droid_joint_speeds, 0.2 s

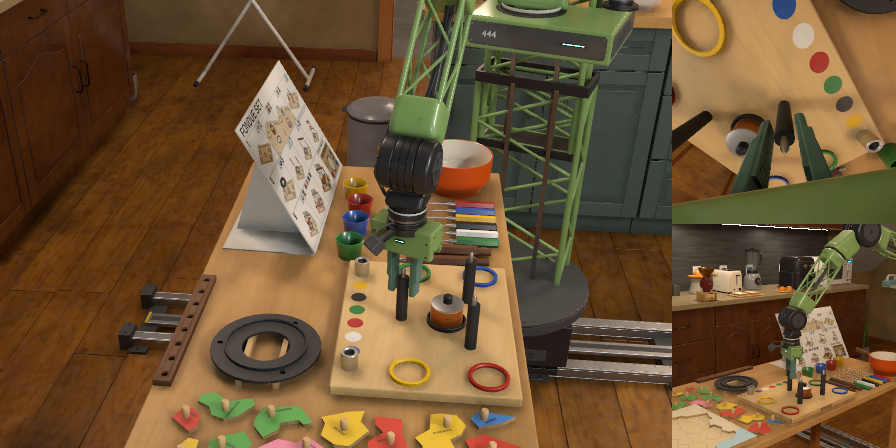R joints -4 67 76 0 37 7, 1023 67 78, 0 0 -100, -5 -100 0, 28. Torso joints 816. Base. Camera 2158 504 885, -78 -39 -49, -45 89 0

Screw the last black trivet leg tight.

[0.00, 0.00, 0.01, 0.00, -0.01, -1.52, 0.73, 0.000, 0.000, 0.000, 0.00]
